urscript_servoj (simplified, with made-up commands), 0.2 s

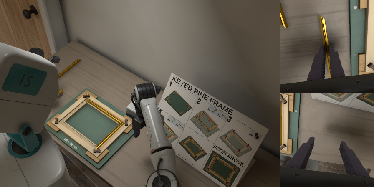R joints 108 24 -87 91 -73 99 -129, 450 -80 1019, 0 0 -100, 32 -95 0, 64. L joints 120 107 -112 134 -91 101 47, 260 421 890, 0 0 -100, 32 -95 0, 11. Torso joints 310. Base. Camera 52 -653 2071, 36 55 -75, 83 -56 -1
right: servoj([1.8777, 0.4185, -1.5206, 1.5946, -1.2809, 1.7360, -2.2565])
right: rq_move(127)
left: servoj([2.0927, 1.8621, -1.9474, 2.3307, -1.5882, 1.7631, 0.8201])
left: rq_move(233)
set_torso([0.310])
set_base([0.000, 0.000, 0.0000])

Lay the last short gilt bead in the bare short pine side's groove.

right: servoj([1.8786, 0.4189, -1.5198, 1.5937, -1.2800, 1.7371, -2.2575])
left: servoj([2.1828, 1.7549, -1.9244, 2.3342, -1.4727, 1.8261, 0.9279])
left: rq_move(255)
set_base([0.000, 0.000, 0.0002])
